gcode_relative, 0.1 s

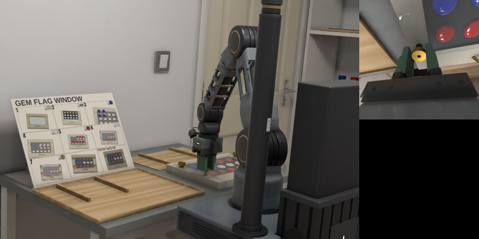R 392 -131 63, 0 0 -100, -2 -100 0, 25. Base. Camera -876 1197 561, 72 -67 -18, -67 -74 7

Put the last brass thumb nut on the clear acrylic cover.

G91 G1 X0.0 Y0.0 Z-1.8 A0.0 B0.0 C0.0 S21.2
